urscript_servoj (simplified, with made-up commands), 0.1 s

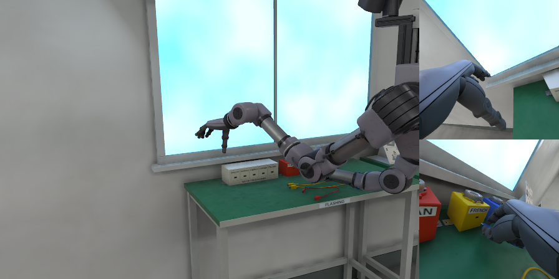R joints 19 -5 72 -67 -71 95, 585 -369 18, 34 -36 -87, 14 -89 42, 16, tips 25 53 120, 23 70 125, 5 97 125, -11 33 67, -26 31 62. L joints 47 -13 78 -14 -65 3, 749 172 234, 40 0 -91, -91 0 -40, 96, tips 15 12 123, 26 -105 124, 5 -106 125, -16 -106 122, -40 -102 103. Torso joints 355. Base. Camera -296 1179 555, 71 -67 -21, -69 -72 -4
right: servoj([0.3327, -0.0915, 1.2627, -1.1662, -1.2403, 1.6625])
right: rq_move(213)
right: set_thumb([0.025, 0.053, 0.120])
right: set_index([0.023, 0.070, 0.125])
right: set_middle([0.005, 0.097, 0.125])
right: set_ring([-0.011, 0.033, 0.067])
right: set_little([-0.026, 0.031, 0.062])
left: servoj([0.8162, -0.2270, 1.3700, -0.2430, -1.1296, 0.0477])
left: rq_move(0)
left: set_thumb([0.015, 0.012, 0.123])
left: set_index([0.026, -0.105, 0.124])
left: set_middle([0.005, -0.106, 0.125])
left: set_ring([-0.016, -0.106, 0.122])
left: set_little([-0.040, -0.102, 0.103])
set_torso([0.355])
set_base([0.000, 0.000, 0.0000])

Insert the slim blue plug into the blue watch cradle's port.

right: servoj([0.3379, -0.0932, 1.2832, -1.1594, -1.2517, 1.6379])
right: rq_move(254)
right: set_thumb([0.026, 0.069, 0.110])
right: set_index([0.022, 0.056, 0.122])
right: set_middle([0.005, 0.096, 0.126])
right: set_ring([-0.011, 0.032, 0.067])
right: set_little([-0.025, 0.031, 0.062])
set_base([0.000, 0.000, -0.0002])
